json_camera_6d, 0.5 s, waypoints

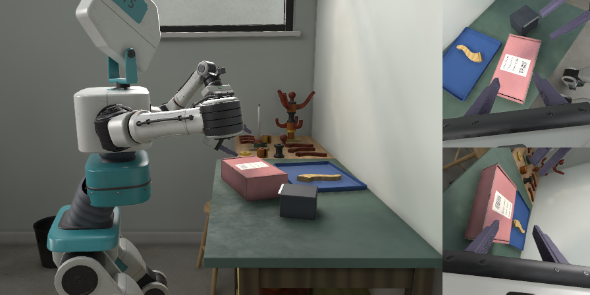R 67 -20 1325, 52 29 81, 51 -86 -2, 80. L 42 -95 1521, 40 89 -23, -73 16 -66, 80. Base. Camera 1270, -1 -98 -22
{"right": {"position": [0.067, -0.020, 1.325], "rotation": [-0.689, -0.421, 0.590, 0.509, -0.860, -0.020], "gripper": 0.080}, "left": {"position": [0.042, -0.095, 1.521], "rotation": [0.554, -0.430, -0.713, -0.732, 0.156, -0.663], "gripper": 0.080}, "base": [0.000, 0.000, 0.000]}

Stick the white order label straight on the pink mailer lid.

{"done": true}
